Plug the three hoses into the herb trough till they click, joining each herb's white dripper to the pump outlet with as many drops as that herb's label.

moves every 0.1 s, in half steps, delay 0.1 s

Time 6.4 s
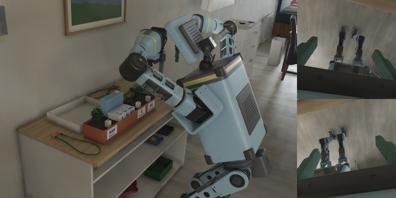C524 R557634711501600500550500587110e627592738 L515636631499600500550501586110e489603563

hold
B505502506
B518505519
B532510535
B542514546
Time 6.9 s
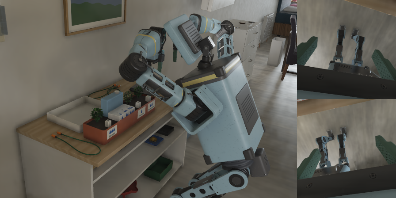C524 R546634710500600500545500589110e614592741 L509636628498600500546501589110e485603558

B544515547
B536512539
B521507523
hold
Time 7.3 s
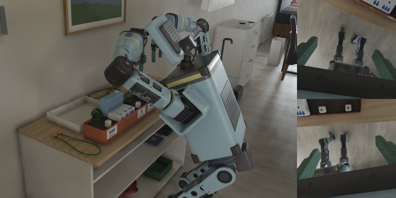C524 R517635705502600500535499594110e583592743 L488637619500600500535501594110e476603547

hold
hold
hold
hold
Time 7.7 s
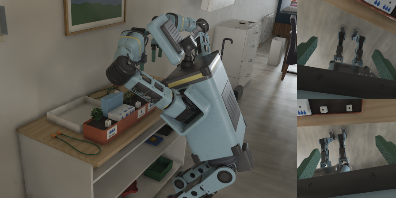C524 R519634705501600500535500594110e584592743 L491636620499600499535501594110e476603548

hold
hold
hold
hold
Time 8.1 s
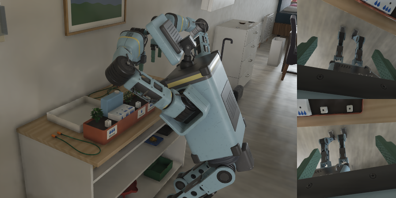C524 R519634705501600500535500594110e584592743 L491636620499600499535501594110e476603548

hold
L482510501500498500496
L461520504498492498489
L438532507497478491500
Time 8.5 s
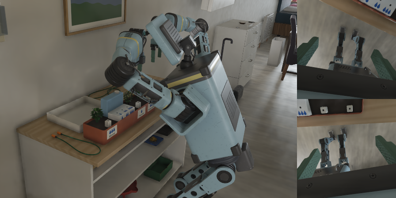C524 R519634705501600500535500594110e584592743 L487638620500600499533501594099e475605548

L426538509498464490495
L426536509498456488500e488522500
L436530510498454486494
L440528509500452486500
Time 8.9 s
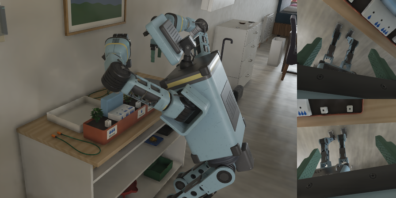C524 R519634705501600500535500594110e584592743 L471646622510599499503501600088e472610548

L442530509502452486495
L440530509504452484500
L440528509504452484495
L440528509506454487500e492518499
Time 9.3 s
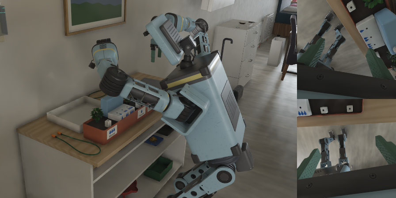C524 R519634705501600500535500594110e584592743 L458652623521597507467501594078e469616548

L438528509506454487495
L438528509508452487500
L438530509510452487495
L438530507512452490500
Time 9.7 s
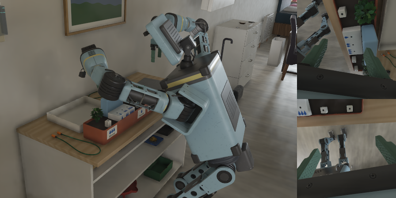C524 R519634705501600500535500594110e584592743 L445659625526594521436500577068e467621548

L438528507512452490495
L438528507511454492500
L436530506513454492495e498518488
L437528504515452492500
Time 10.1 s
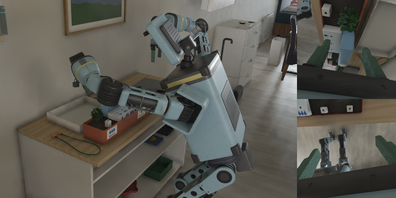C524 R519634705501600500535500594110e584592743 L432665627522590538413500550058e466626546

L437528504515452494495
L439528505515454496500
L439528505515452496495
L439528505516452498500
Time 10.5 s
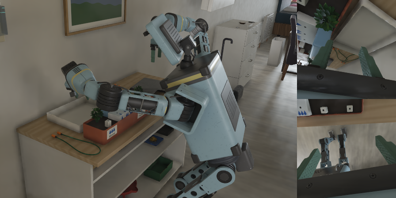C524 R519634705501600500535500594110e584592743 L418671627509584554401500516048e466631542

L439530505516454500494
L437530502516452500500
L439532503516452502500
L443534503516452504500
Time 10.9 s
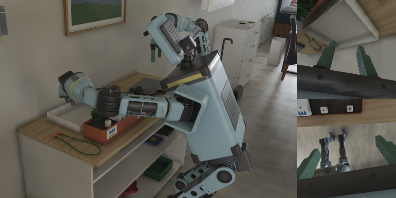C524 R519634705501600500535500594110e584592743 L404678628487577563402500480042e466636539

L445538502516452504500e499504496
L445542502515452506500
L447548502515454508500
L449566502513460508500
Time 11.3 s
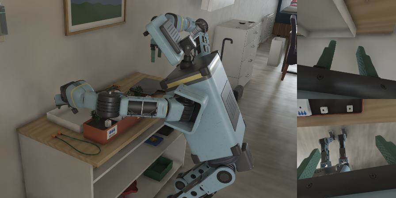C524 R519634705501600500535500594110e584592743 L393687629461569562415500447042e466637539

L451586503509466507500
L465596503505478505500
L481596503
L492574501
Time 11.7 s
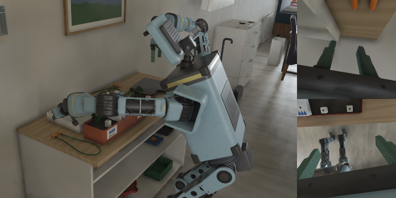C524 R519634705501600500535500594110e584592743 L385707629449564557425500434042e463643547

L496544499500500500500
L498518498
hold
hold
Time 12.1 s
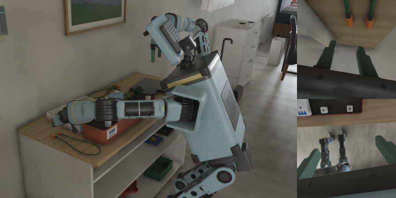C524 R519634705501600500535500594110e584592743 L385713629449564557425500434042e463647548

L504512501500500500494
L506528501
L506538503
L504542503
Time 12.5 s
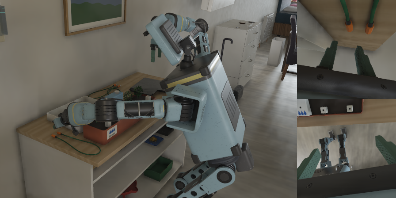C524 R519634705501600500535500594110e584592743 L386718629449564558425500434036e462649549

L504542501e501528504
L502536498
L500528498
L500516500
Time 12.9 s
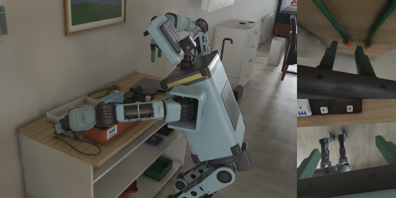C524 R519634705501600500535500594110e584592743 L386726629449564557425500434036e462655550

hold
L500502500
L500502500500500500464
hold
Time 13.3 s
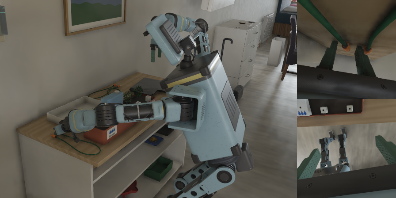C524 R519634705501600500535500594110e584592743 L386726629449564557425500434033e462655550

hold
hold
hold
hold
hold
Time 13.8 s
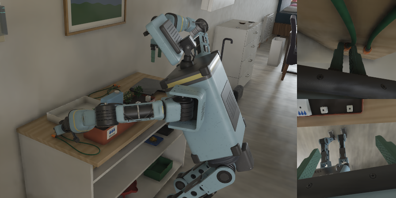C524 R519634705501600500535500594110e584592743 L386726629449564557425500434012e463655550

hold
L500482500
L498460500
L496422499
L498398500500502500500
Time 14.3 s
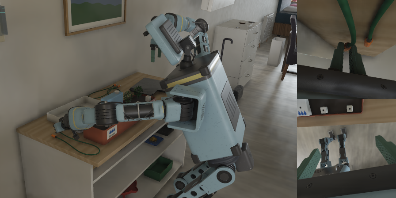C524 R519634705501600500535500594110e584592743 L386718629449564557425500434012e463650548

L500386500494508497500
L502394500489518492500
L506412503483532489500
L508436501480540487500
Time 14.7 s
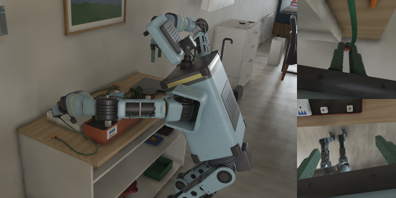C524 R519634705501600500535500594110e584592743 L386696629460571558417499444012e463643545

L514450504476544488500
L518458503475544490500
L522458503473544492500
L526462500473544494500
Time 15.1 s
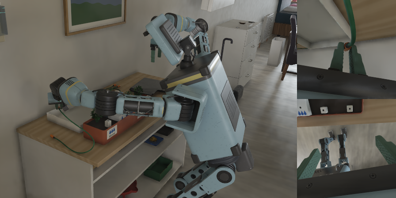C524 R519634705501600500535500594110e584592743 L390685630485583554403499474012e462640557

L530466501472544496500
L533470497472544498500
L537472498472544500500
L541472498471544504500
